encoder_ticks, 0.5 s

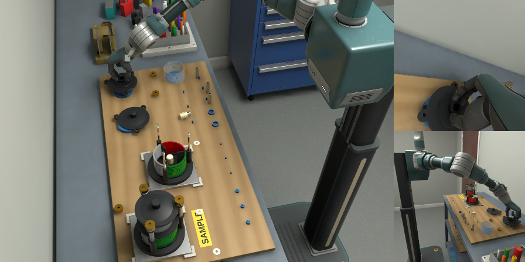R joints 89 59 -119 76 55 -42 75, 624 -445 67, -1 -1 -100, 84 -54 0, 20, tips 14 27 124, 25 62 126, 6 61 125, -10 40 61, -21 40 55. Torso joints 792. Base. Camera 627 813 1088, -15 -67 -73, -97 22 0
3059,2720,694,2910,2675,1565,2898,20,14,27,124,25,62,126,6,61,125,-10,40,61,-21,40,55,792,0,0,2048

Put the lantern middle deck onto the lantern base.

3112,2771,691,3002,2737,1624,2679,5,17,47,118,22,50,122,6,53,122,-10,42,56,-21,41,52,796,0,0,2048
